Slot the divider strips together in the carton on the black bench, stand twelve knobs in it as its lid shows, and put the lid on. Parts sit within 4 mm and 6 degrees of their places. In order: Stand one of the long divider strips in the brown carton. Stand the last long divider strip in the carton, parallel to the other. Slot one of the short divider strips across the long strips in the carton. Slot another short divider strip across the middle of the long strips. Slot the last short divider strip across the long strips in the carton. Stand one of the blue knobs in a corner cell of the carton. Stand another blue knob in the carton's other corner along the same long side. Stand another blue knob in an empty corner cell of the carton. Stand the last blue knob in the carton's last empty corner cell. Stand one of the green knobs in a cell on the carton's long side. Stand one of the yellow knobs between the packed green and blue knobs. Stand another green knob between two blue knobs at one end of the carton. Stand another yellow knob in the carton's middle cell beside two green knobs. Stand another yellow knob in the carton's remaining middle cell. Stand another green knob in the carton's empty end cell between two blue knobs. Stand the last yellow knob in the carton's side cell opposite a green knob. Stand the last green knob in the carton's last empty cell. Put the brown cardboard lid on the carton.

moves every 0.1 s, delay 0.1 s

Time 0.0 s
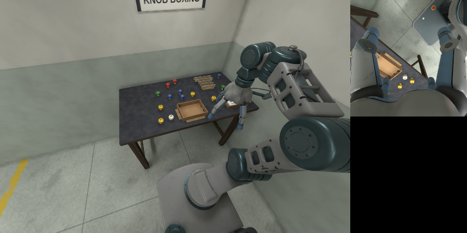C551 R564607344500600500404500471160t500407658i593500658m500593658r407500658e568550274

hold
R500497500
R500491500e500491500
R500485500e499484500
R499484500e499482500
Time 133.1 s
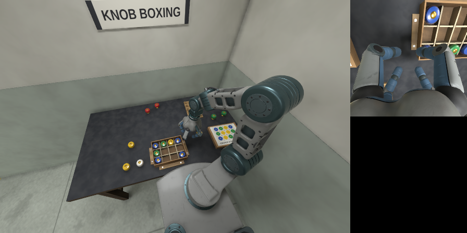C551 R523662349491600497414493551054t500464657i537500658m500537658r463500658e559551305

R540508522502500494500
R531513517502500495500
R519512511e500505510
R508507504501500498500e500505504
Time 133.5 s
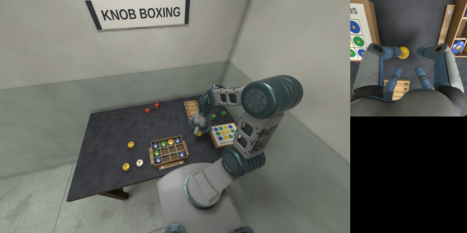C551 R541665358499600499414499551054t500464657i537500658m500537658r463500658e560552309

hold
hold
hold
R500514500
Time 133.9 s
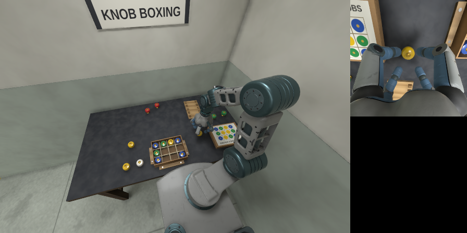C551 R543667359500600500414500551054t500464657i537500658m500537658r463500658e560552309

R501526500500501500500
R501527500
R500519499t500506500i494500500m500494500r506500500
R500510499t500512500i488500500m500488500r512500500
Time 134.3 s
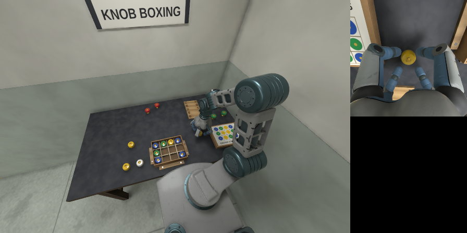C551 R543675359500600500414501552054t500464657i537500658m500537658r463500658e558554315

R500504500t500512500i488500500m500488500r512500500
Rt500512500i487500500m500487500r513500500
R500501500t500502499i497500498m500496498r504500498
Rt500506496i490500495m500489494r511500494
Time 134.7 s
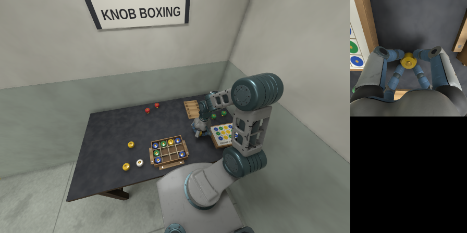C551 R543677359500600500414500552035t500473659i527500659m500528659r472500659e557555317

Rt500511494i483500491m500482491r518500491
Rt500512494i482500491m500481491r519500491
R499492499
R498479499t500508497i489500495m500487494r513500494
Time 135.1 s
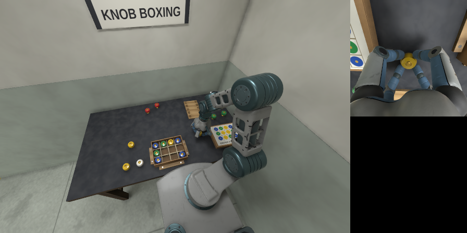C551 R543678359500600500414500552034t500474657i526500657m500527658r473500658e557555318

R492467496499500500500
R482461491498500500500t500508497i487500495m500486494r514500494
R471466485497500499500t500510496i485500494m500484493r516500493
R461477479496500499500t500511495i483500492m500483492r517500492
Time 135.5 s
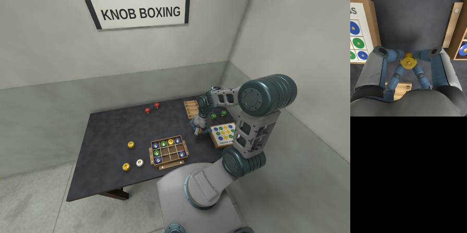C551 R539666357500600499414501552035t500473657i527500657m500527657r473500657e559552309

R456489476496500499500m500482492r518500492
R454496475496500499500
R453499475496500499500
R453500475496500500500
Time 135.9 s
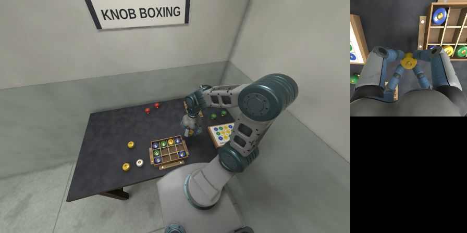C551 R522659348502600494415505552034t500474657i526500657m500527657r473500657e556550306

R453500475496499500500
R453500474496499500500
R453502474496500499500e473506510
R454504475496500500500
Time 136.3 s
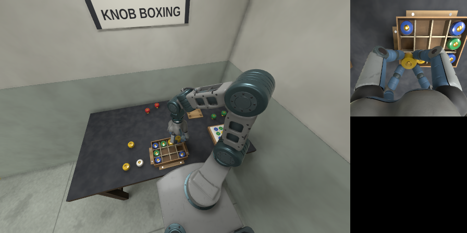C551 R502659337504599489414509551034t500474657i526500657m500527657r473500657e546551311

R461509478496500500500
R469514484497500500500
R480514490498500500500
hold
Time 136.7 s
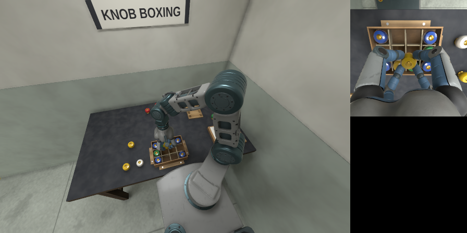C551 R486663327505599484415513551034t500474657i526500657m500527657r473500657e534554315

R499501500499500501500
hold
hold
R500510499500500501500
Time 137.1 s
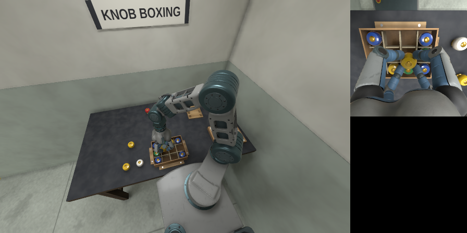C551 R483665326505598483415513550034t500474657i526500657m500527657r473500657e531555317

R501520499
R501520499
R500515500t500508497i487500495m500486494r514500494
R500509500t500503499i496500498m500495498r505500498
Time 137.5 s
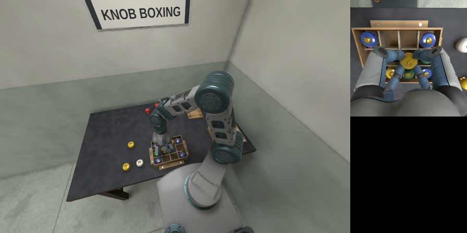C551 R484671326504598483415512550034t500474657i526500657m500527657r473500657e528556318

R500504500t500499500i501500500m500501500r499500500
Rt500497500i503500500m500503500r497500500
Rt500496500i504500500m500504500r496500500
hold
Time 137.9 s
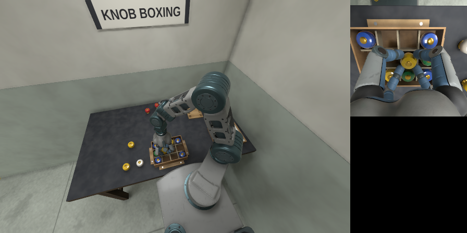C551 R484674326504598483415512550039t500472657i528500657m500529658r471500658e527557319

Rt500498500i503500500r497500500
hold
R500497500t500495500i505500500m500504500r495500500
R500490500m500504500
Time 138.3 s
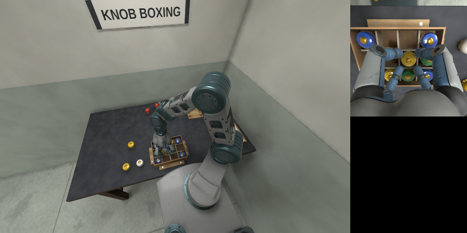C551 R484673326504598483415512550045t500468657i532500657m500532658r467500657e527557319

R493482502501500500500
R481474504502500500500m500502500
R466476506503500500500
R454485509504500501500
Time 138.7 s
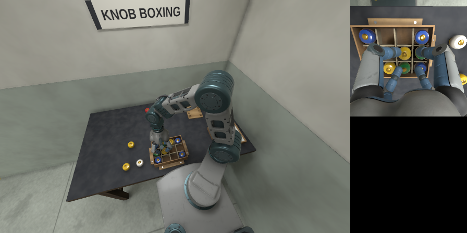C551 R478665327504599485414511551053t500464657i536500657m500536658r464500658e528555318

R447494510504500501500
R445498510504500501500
R445499510505500501500
R445500511505500502500
